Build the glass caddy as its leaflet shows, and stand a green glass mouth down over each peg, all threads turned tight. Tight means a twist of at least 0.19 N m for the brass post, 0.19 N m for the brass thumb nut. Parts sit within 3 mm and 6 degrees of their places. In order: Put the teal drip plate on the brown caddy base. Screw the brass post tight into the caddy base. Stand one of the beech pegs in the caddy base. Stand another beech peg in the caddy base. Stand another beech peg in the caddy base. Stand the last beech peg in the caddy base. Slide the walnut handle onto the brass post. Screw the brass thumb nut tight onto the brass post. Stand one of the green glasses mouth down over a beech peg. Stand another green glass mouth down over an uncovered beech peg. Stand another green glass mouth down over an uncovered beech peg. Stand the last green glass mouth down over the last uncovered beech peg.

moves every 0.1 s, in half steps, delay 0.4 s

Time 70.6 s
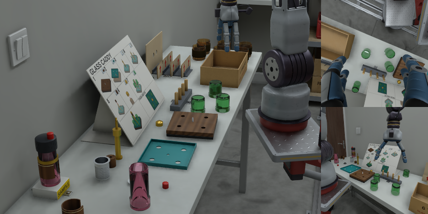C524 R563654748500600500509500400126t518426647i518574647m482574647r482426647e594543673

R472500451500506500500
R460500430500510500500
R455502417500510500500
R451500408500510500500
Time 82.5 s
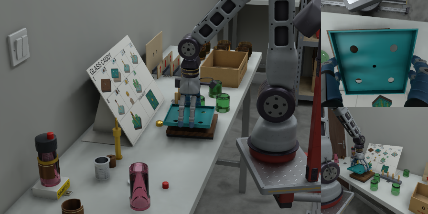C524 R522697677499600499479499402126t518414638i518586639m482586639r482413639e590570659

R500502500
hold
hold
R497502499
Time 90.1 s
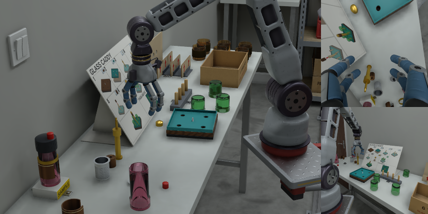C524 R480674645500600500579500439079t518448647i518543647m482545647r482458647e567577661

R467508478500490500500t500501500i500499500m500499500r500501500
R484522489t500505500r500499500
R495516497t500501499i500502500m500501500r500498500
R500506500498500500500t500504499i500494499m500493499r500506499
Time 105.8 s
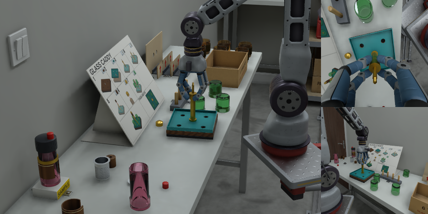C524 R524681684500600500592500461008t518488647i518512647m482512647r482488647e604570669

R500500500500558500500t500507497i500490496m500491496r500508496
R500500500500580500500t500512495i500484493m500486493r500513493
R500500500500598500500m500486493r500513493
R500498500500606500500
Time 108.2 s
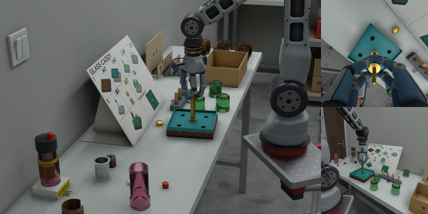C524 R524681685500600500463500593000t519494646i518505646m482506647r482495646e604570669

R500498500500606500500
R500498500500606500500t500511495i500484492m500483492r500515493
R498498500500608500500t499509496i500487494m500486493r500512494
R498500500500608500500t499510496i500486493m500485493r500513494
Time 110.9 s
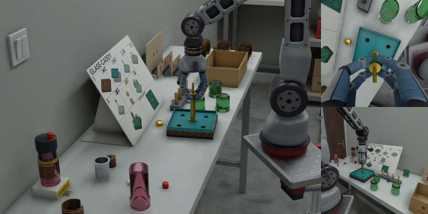C524 R524681685500600500599500516010t518487646i518513646m482513646r482487646e605570669

R500500500500392500500
R500500500500392502500
R500500500500394502500
R502500500500394500500
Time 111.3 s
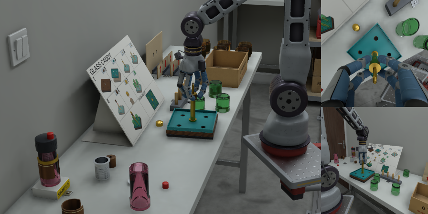C524 R524681685500600500571500571014t519485647i518516646m482515646r482485646e604570669

R500500500500394500500
R500500500500394500500
R500500500500394500500
R500500500500392500500
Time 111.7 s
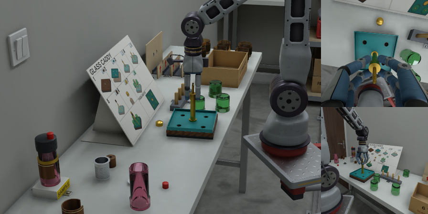C524 R524681685500600500499500600014t519485647i518515647m482515646r482485646e605570669

R500500500500392500500
R500500500500394500500
R500500500500394500500
R500500500500394500500
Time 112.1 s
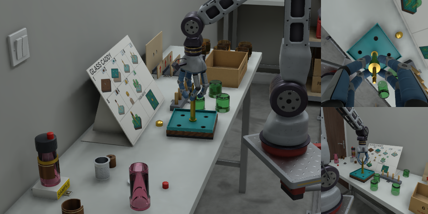C524 R524681684500600500429500570014t519485647i518515647m482515646r482485646e605570669

R500500500500394500500
R500500500500392500500
R500500500500392500500
R500500500500394500500
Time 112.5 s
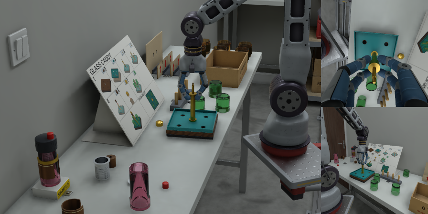C524 R524681684500600500400500499014t519485647i518515647m482515646r482485646e604570669

R500500500500394500500
R500500500500394500500
R500500500500394500500
R500500500500392500500
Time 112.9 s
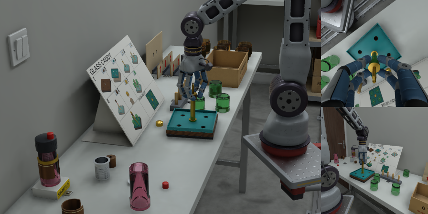C524 R524681685500600500430500428014t519485647i518515647m482515646r482485646e604570669

R500500500500392500500
R500500500500394500500
R500500500500394502500
R500500500500394502500
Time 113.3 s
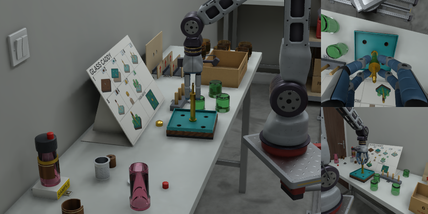C524 R524681685500600500501500400014t519485647i518515647m482515646r482485646e604570669

R500500500500416500500
R500500500500458500500
hold
hold
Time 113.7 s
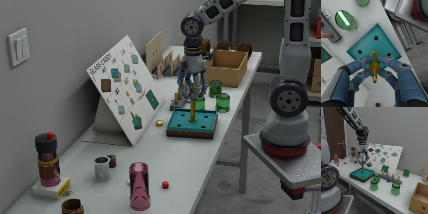C524 R524681685500600500572500431014t519485647i518515647m482515646r482485646e605570669

hold
hold
R500500500500502500500t500503500i500498500m500499500r500501500
R500500500500504500500t500506500i500495500m500496500r500504500
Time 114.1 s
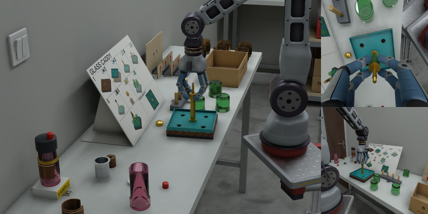C524 R524681684500600500593500463014t519485647i518515647m482515646r482485646e605570669

R500500500500506500500i500495500
R500500500500510500500t500506500i500495500m500496500r500504500
R500500500500516500500t500506500i500495500m500495500r500504500
R500500500500524500500t500503499i500495500r500504500
R500500500500540500500t500500499i500495500m500495500r500504500
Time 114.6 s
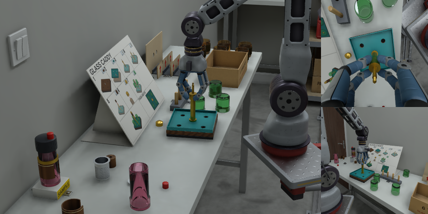C524 R524681685500600500592500461009t519488647i518513647m482514646r482486646e605570669

R500500500500560500500m500500499r500504500
R500500500500580500500m500500499r500505500
R500500500500596500500t500507497i500492496m500492496r500506497
R500500500500606500500t500512495i500485492m500484493r500512493
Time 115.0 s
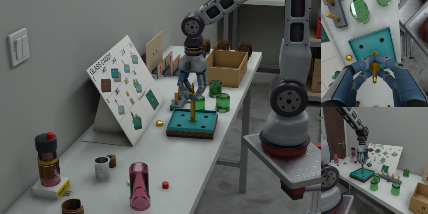C524 R524681685500600500587500450000t519493647i518508647m482509647r482490646e605570669

R500500500500608500500t500515493i500480489m500479490r500517490
R498500500498606500500
R498500500498606500500m500482491
R500500500500608500500
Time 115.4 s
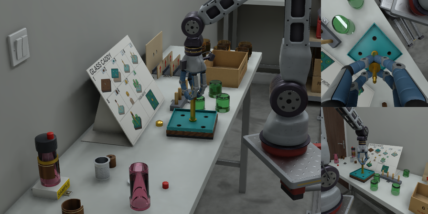C524 R524681685500600500547500412000t519492647i518505647m482509646r482494647e605570669

R500500500500608500500
R500500500500606500500
R500500500500606500500
R500500500500606500500
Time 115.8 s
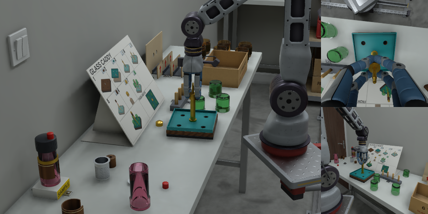C524 R524681685500600500471500404000t519494646i518505646m482505645r482494646e605570669

R500500500498608500500
R500500500498608500500t499511495i500484491m500485493r500514493
R500500500500606500500t499510495i500486492m500487494r500512494
R500500500500606500500t500511495i500484491m500485493r500514493
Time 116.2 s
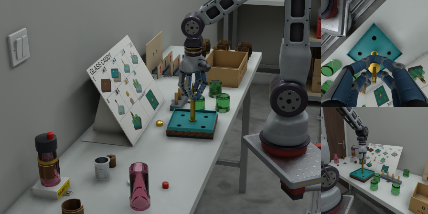C524 R524681685500600500412500453000t519494646i518505646m482505645r482494646e605570669

R500500500500608500500t500513494i500482490m500483492r500516492
R500500500500608500500t500513493i500481490m500482491r500517491
R500500500500606500500
R500500500500606500500
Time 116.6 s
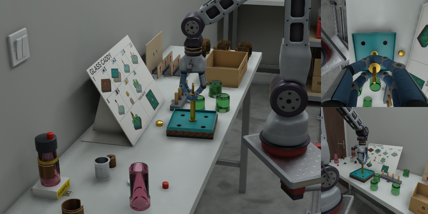C524 R524681685500600500404500530000t519494646i518505646m482505645r482494646e605570669

R500500500500606500500t499511495i500483492m500486493r500514493
R498500500500608500500t499510496i500485493m500487494r500512494
R498500500500608500500t500511495i500483492m500485493r500514493
R500500500500606500500t500513494i500481490m500483492r500516492
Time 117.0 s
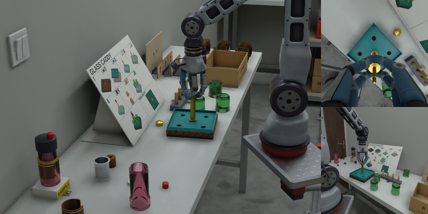C524 R524681685500600500454500589000t519494646i518505646m482505645r482494646e605570669

R500500500500606500500t500514493i500480489m500482491r500517491
R498500500500608500500
R498500500500608500500t500512494i500482490m500484492r500516492
R500500500500606500500t500514493i500480489m500482491r500518491
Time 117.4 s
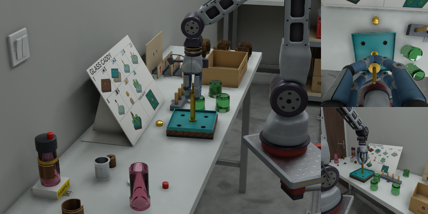C524 R524681685500600500530500595000t519494646i518505647m482505646r482494646e604570669

R500500500500600500500
R498500500500564500500
Rt499512494i500483491m500485492r500515492
Rt499509496i500486493m500487494r500513494
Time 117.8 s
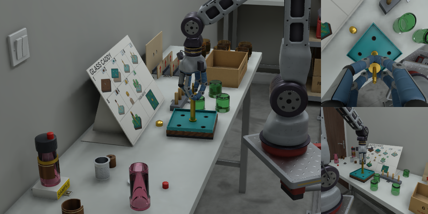C524 R524681685500600500589500546000t519494646i518505647m482505646r482494646e604570669

Rt499510495i500484491m500485492r500515492
Rm500484492
R500500500500496500500t500505497i500490495m500490495r500510495
R500500500500492500500t500496500i500502499m500501499r500499499
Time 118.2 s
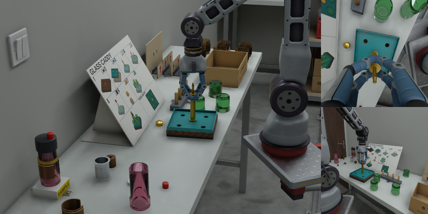C524 R524681685500600500600500500000t519496646i518504646m482505646r482494646e604570669

R500500500500482500500t500490501i500510501m500509501r500492501
R500498500500472500500t499488501i500512501m500510501r500492501
R500498500500456500500t499490501i500512501m500510501r500492501
R500500500500440500500t500497501m500506501
R500502500500420500500i500502500m500502500r500499500
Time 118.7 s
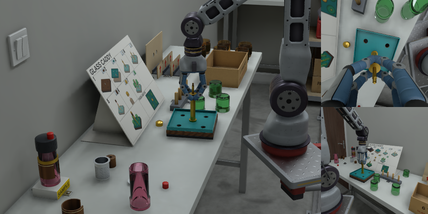C524 R524681685500600500600500504000t519495645i518505646m482506645r482493646e604570669

R500500500500402502500t500501500i500499500m500499500
R500500500500394502500i500498500
R500500500500394500500
R500500500500394500500
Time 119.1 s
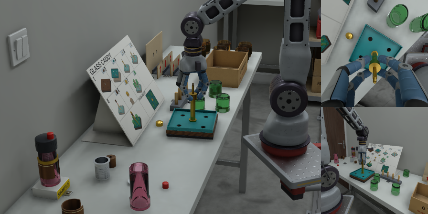C524 R524681685500600500592500540017t518484647i518517647m482516647r482485647e604570669

R500500500500394500500
R500500500500394500500
R500500500500392500500
R500500500500392500500
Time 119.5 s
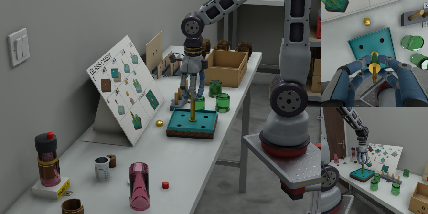C524 R524681685500600500538500593014t518485647i518515647m482515646r482485646e604570669

R500500500500394500500
R500500500500394500500
R500500500500394500500
R500500500500392500500
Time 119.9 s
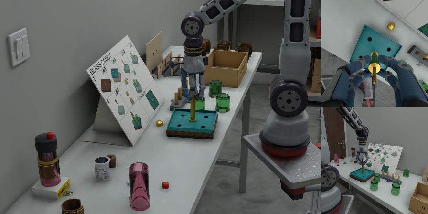C524 R524681685500600500461500592014t518485647i518515647m482515646r482485646e604570669

R500500500500392500500
R500500500500394500500
R500500500500394500500
R500500500500394500500
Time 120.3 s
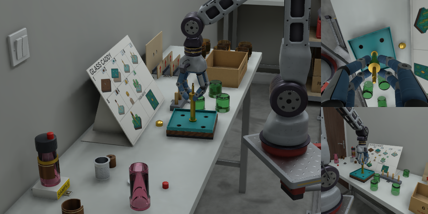C524 R524681685500600500407500538014t518485647i518515647m482515646r482485646e604570669

R500500500500394500500
R500500500500392500500
R500500500500392500500
R500500500500394500500
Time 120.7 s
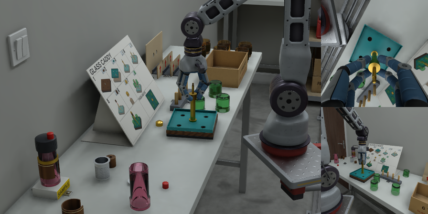C524 R524681685500600500408500461014t518485647i518515647m482515646r482485646e604570669

R500500500500394500500
R500500500500394500500
R500500500500394500500
R500500500500392500500
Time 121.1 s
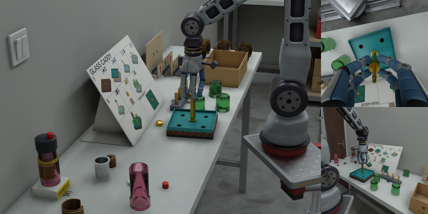C524 R524681685500600500463500407014t518485647i518515647m482515646r482485646e604570669

R500500500500392500500
R500500500500394502500
R500500500500400502500
R500500500500436500500
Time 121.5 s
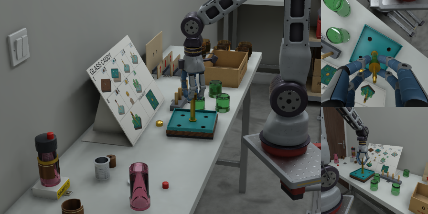C524 R524681685500600500540500408014t518485647i518515647m482515646r482485646e604570669

hold
hold
hold
R500500500500502500500t500504500i500497500m500497500r500503500
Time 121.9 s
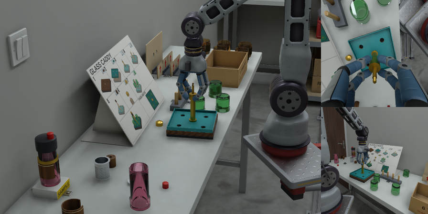C524 R524681685500600500591500459014t518485647i518515647m482515646r482485646e605570669

R500500500500504500500t500505500i500495500m500496500r500505500
R500500500500506500500t500505500m500495500
R500500500500510500500t500505500i500495500m500495500r500505500
R500500500500516500500t500505500i500495500m500495500r500505500
R500500500500524500500t500501500i500495500m500495500r500505500
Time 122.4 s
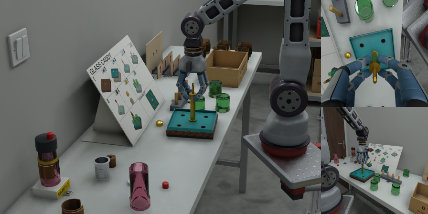C524 R524681685500600500593500462013t518486647i518515647m482515646r482486646e604570669

R500500500500540500500i500494500m500495500r500505500
R500500500500558500500t500507497i500491496m500492496r500508496
R500500500500580500500t500512495i500486493m500487493r500513493
R500500500500598500500t500512495i500486493m500485493r500514493
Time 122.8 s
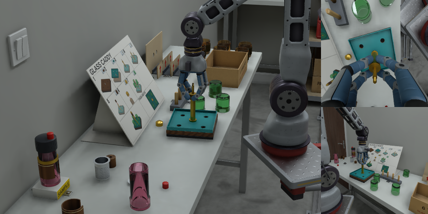C524 R524681685500600500589500455002t518492647i518510647m482509647r482491647e604570669

R500500500500606500500m500486493
R500498500500608500500t500511495i500486493m500485493r500513493
R500498500500606500500t500512494i500484491m500483491r500515492
R500498500500606500500t500513494i500483491m500482491r500517491
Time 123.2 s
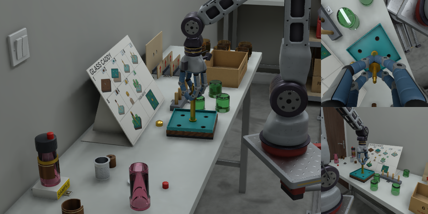C524 R524681685500600500563500423000t519494646i518506646m482507646r482495646e604570669

R500498500500608500500t499512495i500484492m500484492r500515493
R500498500500608500500t499510495i500487493m500486493r500513493
R500500500500606500500t499512494i500484492m500483492r500515492
R498500500498606500500t500513494i500482491m500481491r500517491
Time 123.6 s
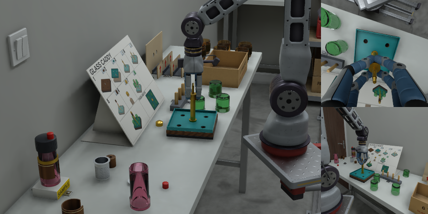C524 R524681685500600500490500400000t519494646i518506646m482507646r482495646e605570669

R498498500498608500500t500514493i500481490m500480490r500518490
R500498500500608500500m500481490
R500500500500606500500
R500500500500606500500t499512494i500484492m500484492r500515492
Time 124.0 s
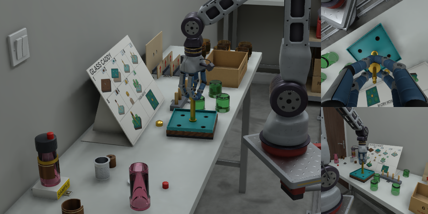C524 R524682685500600500423500437000t519495646i518506646m482507646r482495646e604570669

R500498500500608500500t499513493i500482490m500482490r500517491
R500498500500608500500t499514493i500481490m500481490r500518490
R500500500500606500500
R498498500500606500500
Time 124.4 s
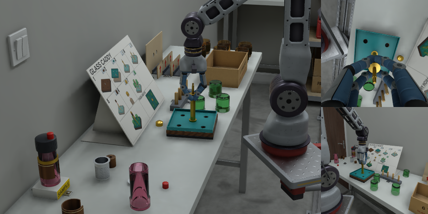C524 R524682685500600500401500510000t519495646i518505646m482506646r482495646e604570669

R498498500500608500500
R500500500500608500500
R500500500500606500500
R498498500500606500500
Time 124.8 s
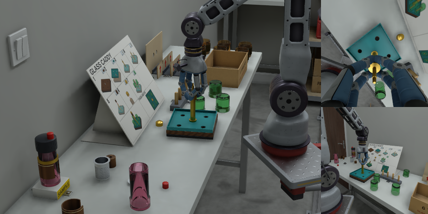C524 R524682685500600500437500578000t519495646i518505646m482506646r482495646e604570669

R498498500500608500500
R500500500500608500500
R500500500500606500500
R498498500500606500500
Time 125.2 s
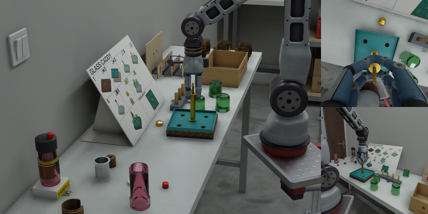C524 R524682685500600500511500599000t519495646i518505646m482506646r482495646e604570669

R498498500500608500500
R500500500500600500500
R500498500500564500500
Rt500512494i500484492m500484492r500515492
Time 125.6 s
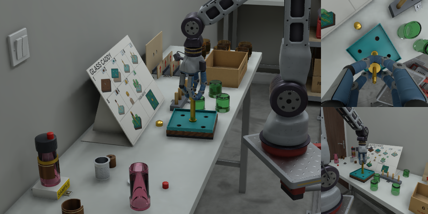C524 R524682685500600500578500562000t519495646i518505646m482506646r482495646e604570669

Rt500510495i500487493m500486493r500512494
hold
Rm500487493
R500500500500496500500t499505497i500492496m500492496r500507496
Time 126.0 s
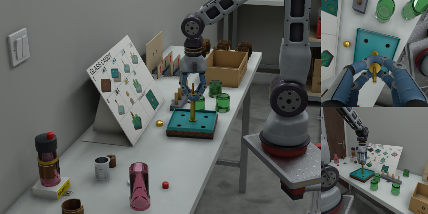C524 R524682685500600500600500501000t519495646i518505646m482506646r482495646e604570669

R500500500500492500500t499497499i500502499m500501499r500497499
R500498500500484500500t500491500i500508500m500507500r500491500
R500498500500472500500t500491501i500508501m500508501r500490501
R500500500500456500500t500492501i500508501m500508501r500491502
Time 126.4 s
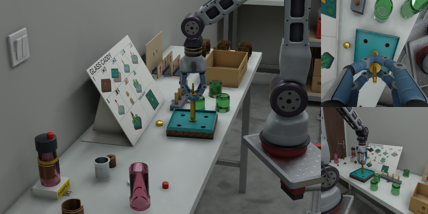C524 R524682685500600500600500500000t519495646i518506646m482507646r482495646e604570669

R500500500500440500500t500497500m500504500r500496501
R500500500500420500500i500501500r500499500
R500500500500402500500
R500500500500394500500
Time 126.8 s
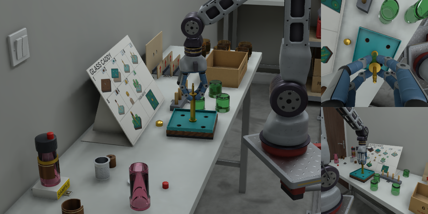C524 R524681685500600500599500516010t519486646i518513646m482513646r482487646e604570669

R500500500500394500500
R500500500500394500500
R500500500500394500500
R500500500500394500500
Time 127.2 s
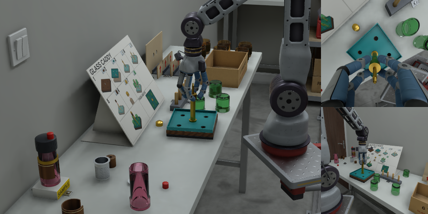C524 R524681685500600500570500571014t519485646i518515647m482515646r482485646e604570669

R500500500500392500500
R500500500500392500500
R500500500500394500500
R500500500500394500500
